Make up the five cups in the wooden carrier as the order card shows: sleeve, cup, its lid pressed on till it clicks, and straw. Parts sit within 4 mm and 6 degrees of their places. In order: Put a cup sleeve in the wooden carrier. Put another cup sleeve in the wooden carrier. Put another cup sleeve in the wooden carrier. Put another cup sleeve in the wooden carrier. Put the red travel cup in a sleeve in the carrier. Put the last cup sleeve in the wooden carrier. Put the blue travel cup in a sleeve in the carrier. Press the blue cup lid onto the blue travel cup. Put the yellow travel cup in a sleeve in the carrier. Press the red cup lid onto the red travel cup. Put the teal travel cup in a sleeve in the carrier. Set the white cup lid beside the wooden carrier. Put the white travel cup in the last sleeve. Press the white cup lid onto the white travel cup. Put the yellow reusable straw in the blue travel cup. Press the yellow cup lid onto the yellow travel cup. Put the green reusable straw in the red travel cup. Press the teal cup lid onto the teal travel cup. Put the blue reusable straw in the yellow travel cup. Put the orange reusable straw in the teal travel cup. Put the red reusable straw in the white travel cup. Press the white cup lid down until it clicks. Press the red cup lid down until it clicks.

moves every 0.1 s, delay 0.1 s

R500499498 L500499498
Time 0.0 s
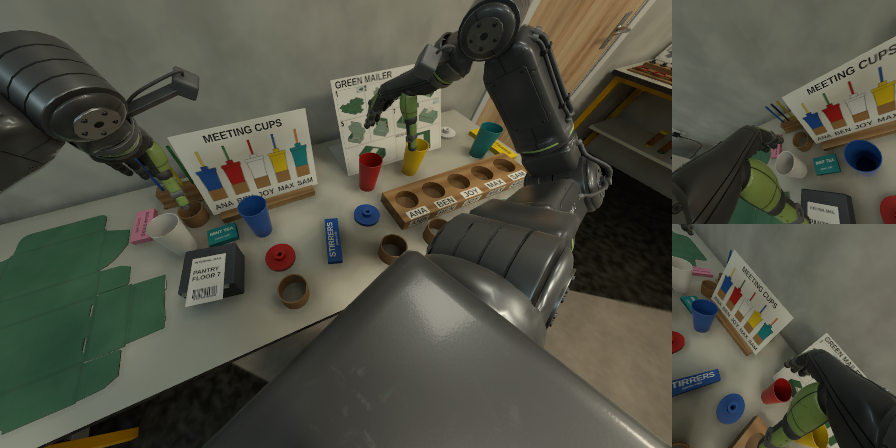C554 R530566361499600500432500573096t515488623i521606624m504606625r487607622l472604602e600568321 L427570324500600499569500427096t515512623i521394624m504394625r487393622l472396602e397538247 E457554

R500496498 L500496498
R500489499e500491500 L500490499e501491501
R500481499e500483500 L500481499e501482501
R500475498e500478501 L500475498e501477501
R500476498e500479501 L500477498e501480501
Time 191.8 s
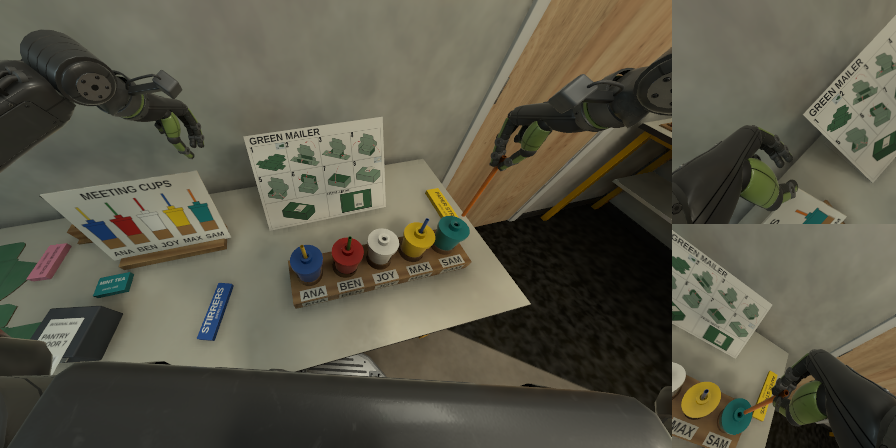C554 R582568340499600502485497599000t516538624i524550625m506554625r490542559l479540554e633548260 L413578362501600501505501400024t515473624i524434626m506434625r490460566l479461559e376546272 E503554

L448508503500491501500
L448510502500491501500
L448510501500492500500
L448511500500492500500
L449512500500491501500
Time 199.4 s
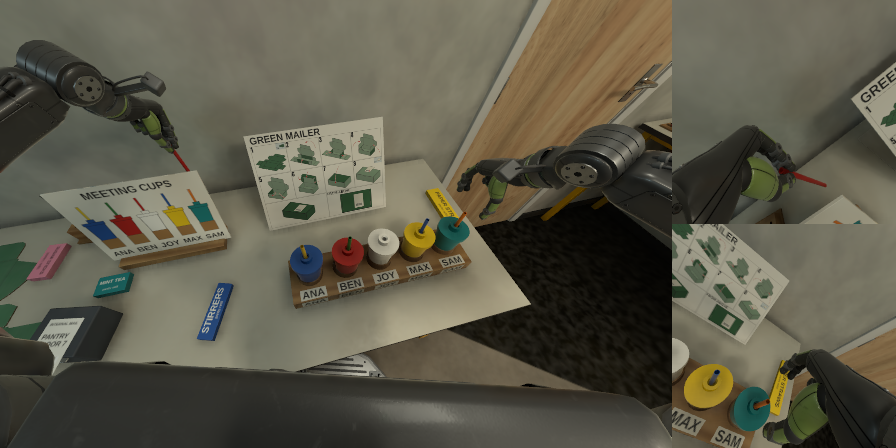C554 R583595340500600500484500599071t515504625i524590626m507589625r490540566l479539560e634554256 L406580370498600502517503401000t515463624i523450625m506446626r490459559l478459553e378546277 E503554

L554492499500507499500
L555491497500508500500
L555492496500508500500
L554493493501507499500i500501500m500504498r500499500e516494521
L553493491501507499500
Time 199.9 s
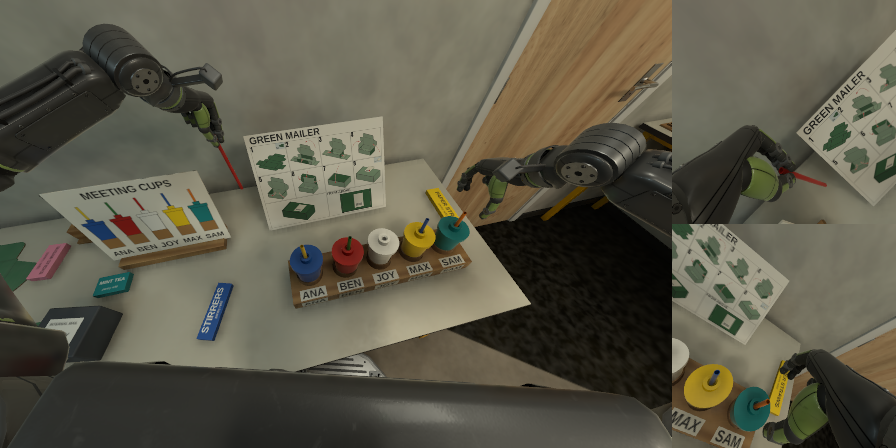C554 R583595340500600500484500599071t515504625i524590626m507589625r490540566l479539560e634554256 L436577369499600503503503400000t515463624i523449625m506446626r490459559l478459553e385545288 E503554

L553494488500508500500
L552494486500508500500
L552494483501508499500
L551494481501507499500e522492519
L550494479500507500500
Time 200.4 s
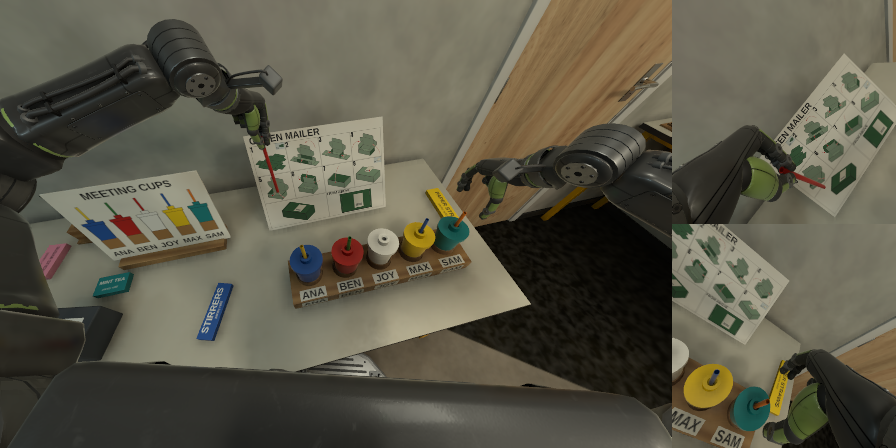C554 R583595340500600500484500599071t515504625i524590626m507589625r490540566l479539560e634554256 L465574362499600504489504401000t516463624i524449626m507446626r490459559l478459553e396542299 E503554

L550493478500508500500
L549493477500508499500
L548493475500507499500
L547494474500507500500e532491517
L547494473500507500500e533488515
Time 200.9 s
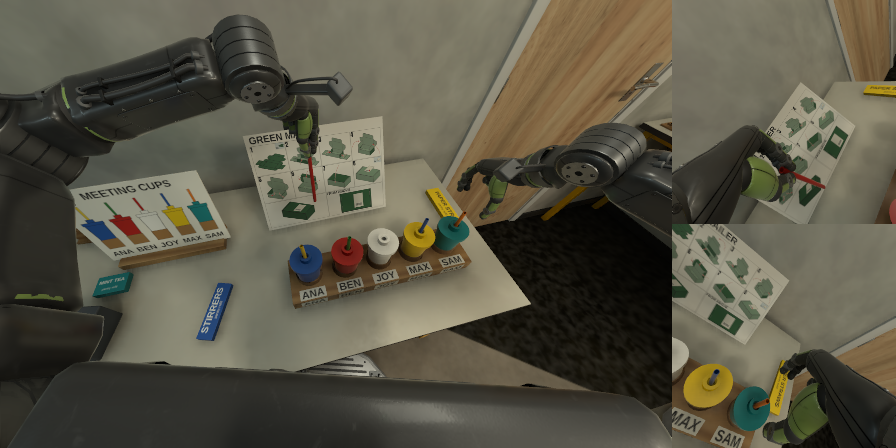C554 R582595340500600500484500599071t515504625i524590626m507589625r490540566l479539560e634554256 L492571350500600505475504403000t516463624i524449626m507446626r490459559l478459553e411538309 E503554

L546494472501507499500
L546494472501508499500
L546494471500508499500
L544495471500507500500
L539497474500506500500
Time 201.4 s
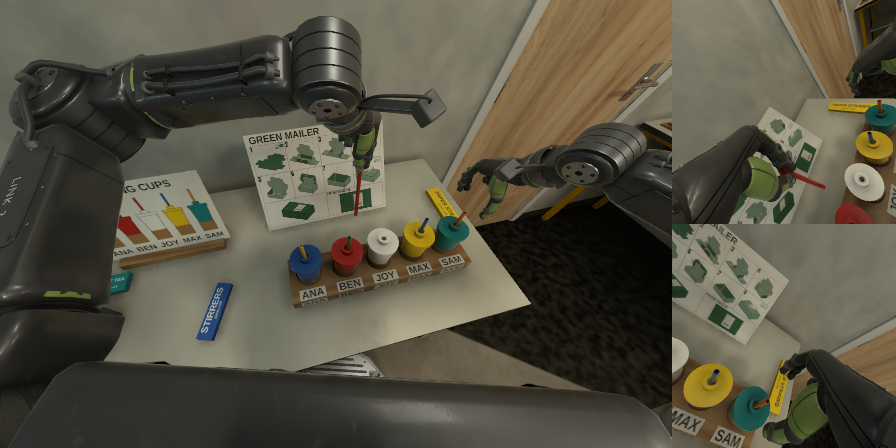C554 R582595340500600500484500599071t515504625i524590626m507589625r490540566l479539560e634554256 L518568335501600505462505408000t516463624i524449626m507446626r490459559l478459553e432533316 E503554

L534500477500505499500
L525503482501504499500
L516506487501503499500e517499501
L509506491500502499500
L505503494
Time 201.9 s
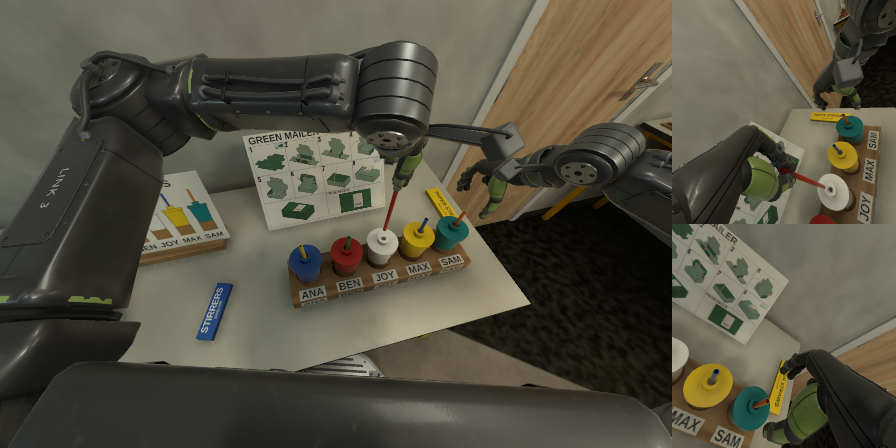C554 R582595340500600500484500599071t515504625i524590626m507589625r490540566l479539560e633554256 L531570327502600506456506411000t516463624i524449626m507447626r490459559l478459553e444532317 E503554

L503501497500501500500
L501500498
hold
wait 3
L498499499
R498498499 L497499499
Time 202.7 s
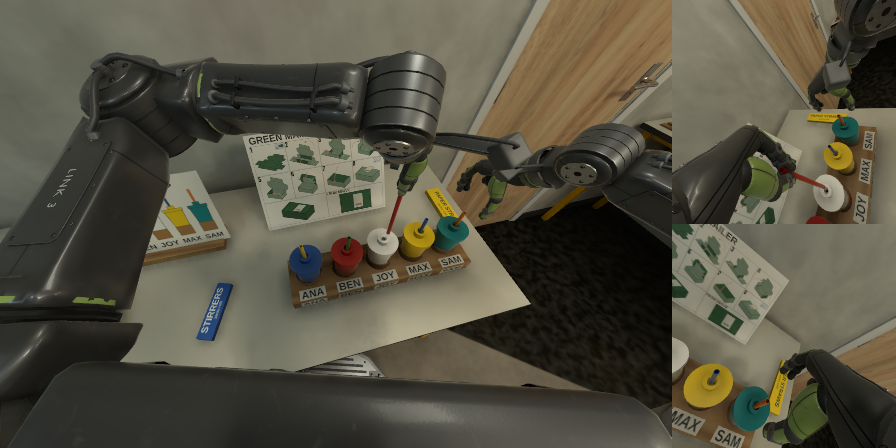C554 R582595340500600500484500599071t515504625i524590626m507589625r490540566l479539560e633554256 L533571326502600506455506411000t516463624i524449626m507447626r490459559l478459553e445533318 E503554

R497498499 L497499499
L497499499
hold
hold
L498502500
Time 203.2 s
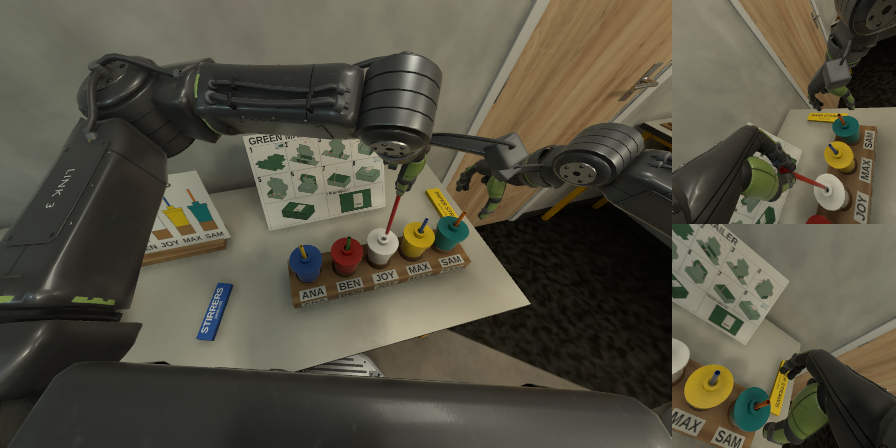C554 R582595340500600500484500599071t515504625i524590626m507589625r490540566l479539560e633554257 L532571326502600506455506411000t516463624i524449626m507447626r490459559l478459553e444533318 E503554

L496506500
L496509500
L498511499
L499511498
L499510498
